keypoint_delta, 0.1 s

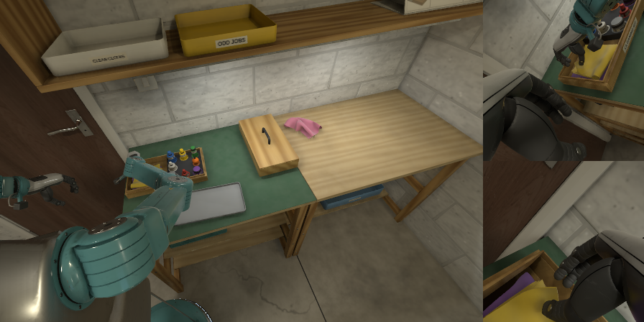R -524 757 664, -14 95 28, -43 -32 84, 30, tips 14 25 125, 21 69 126, 4 69 126. L -658 631 425, 1 100 0, -31 1 -95, 38, tips 15 -20 124, 21 -74 125, 4 -73 125. Base. Camera 1609, -4 75 66, 100 6 0

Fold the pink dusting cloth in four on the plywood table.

R496499500496500508488491511t500500500i500500500m500500500 L500500500499500496501500504t500500500 B500500500
